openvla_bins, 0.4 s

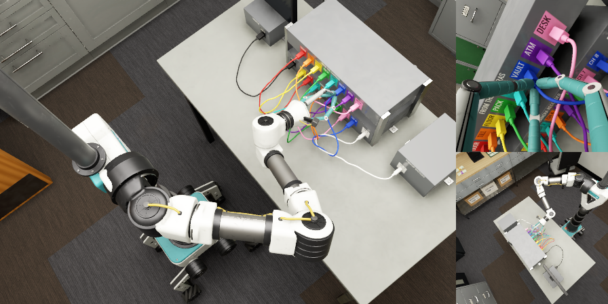R 340 -186 1376, 79 -43 44, -15 56 81, 4, tips 0 -3 196, 7 10 198, -6 8 197. Base. Camera 1428, -15 -36 -92

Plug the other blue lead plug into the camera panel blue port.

116 136 130 128 128 128 8 128 115 132 143 137 133 114 137 133 128 128 128
